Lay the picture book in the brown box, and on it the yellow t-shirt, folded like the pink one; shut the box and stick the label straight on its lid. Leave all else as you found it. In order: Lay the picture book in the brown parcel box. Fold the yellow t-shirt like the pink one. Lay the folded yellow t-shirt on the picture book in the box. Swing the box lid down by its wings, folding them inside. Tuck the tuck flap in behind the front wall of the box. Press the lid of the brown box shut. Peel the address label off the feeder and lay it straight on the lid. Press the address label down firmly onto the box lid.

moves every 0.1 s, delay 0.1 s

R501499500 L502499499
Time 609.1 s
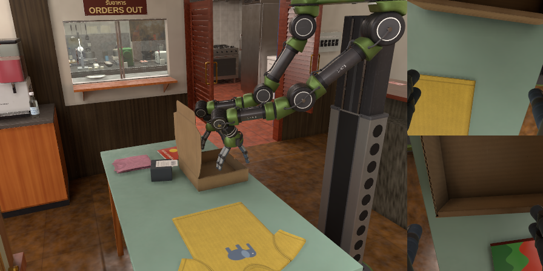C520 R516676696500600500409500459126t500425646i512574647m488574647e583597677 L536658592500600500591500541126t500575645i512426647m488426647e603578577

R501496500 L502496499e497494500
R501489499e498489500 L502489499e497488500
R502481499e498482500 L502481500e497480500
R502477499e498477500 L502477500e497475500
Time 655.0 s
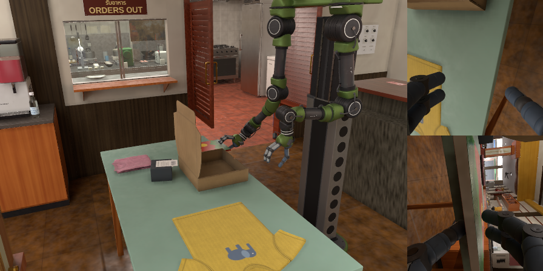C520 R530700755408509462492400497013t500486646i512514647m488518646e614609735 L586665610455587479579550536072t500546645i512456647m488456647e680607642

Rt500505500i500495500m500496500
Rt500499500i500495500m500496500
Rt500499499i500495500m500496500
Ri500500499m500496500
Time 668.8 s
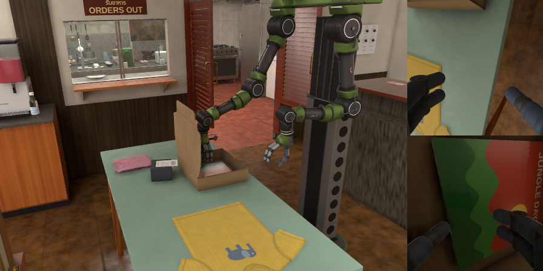C520 R506688667515592463535460415071t500452644i512539647m488541646e573597713 L586665610455587479579550537072t500546645i512456647m488456647e680606642

R502505499508500503500
R502505499507500503500
R502505499507500503500t500503501
R501504498507500503500t500505502i500501500
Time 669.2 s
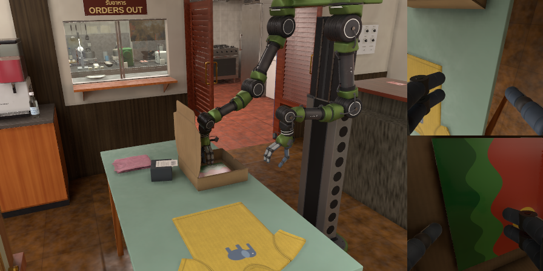C520 R506690667512595470536468413073t500451644i512541647m488542646e573596710 L586665610455587479579550537072t500546645i512456647m488456647e680607642

R501504498507500503500
R501503499507500503500t500503501
R501503500506500503500
R501502500505500502500t500501500
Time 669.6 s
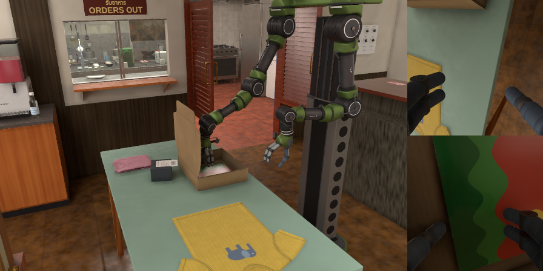C520 R506692666508597479537477410069t500456646i512542647m488542646e572594707 L586665610455587479579550537072t500546645i512456647m488456647e680607642

R501503501505500502500
R501502501505500502500
R501502501505500502500
R500501501504500502500
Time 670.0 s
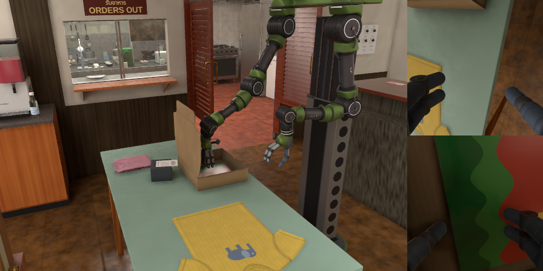C520 R506693667506598484538483409069t500456646i512542647m488542646e571592704 L586665610455587479579550537072t500546645i512456647m488456647e680607642

R500502502504500501500
R501501501502500501500
R501500501
hold
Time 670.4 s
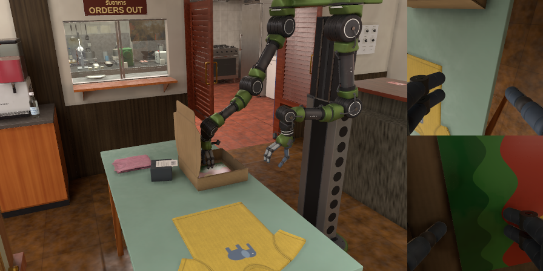C520 R506693667505599487538486409069t500456646i512542647m488542646e570591703 L586665610455587479579550537072t500546645i512456647m488456647e680607642

hold
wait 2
R500495500t500505500i500495500m500495500 L500499499501497501500t500495500i500505500m500505500
R501491500 L500499497503494501500
R501486501t500505500i500495500m500495500 L500498494505490501500t500495500i500505500m500505500
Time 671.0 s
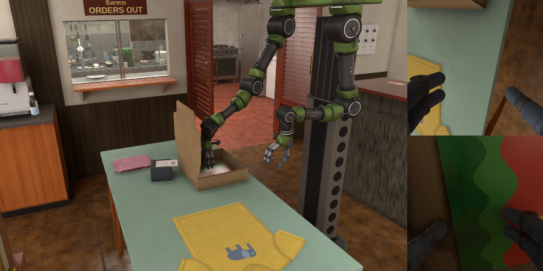C520 R506693667505599487538486409064t500459646i512540647m488540646e570592703 L586665610455587479578550538068t500543645i512458647m488458647e680607642

R502482501i500498500m500498500 L500498492507487502500t500495500i500505500m500505500
R502479501t500509498i500493499m500493499 L500498490509484502500i500503500m500503500
R502477500t500503500i500498500m500498500 L500498488510483503500t500489498i500509499m500509499
R502477500t500499500i500501500 L500498486510482503500t500496500i500503500m500503500
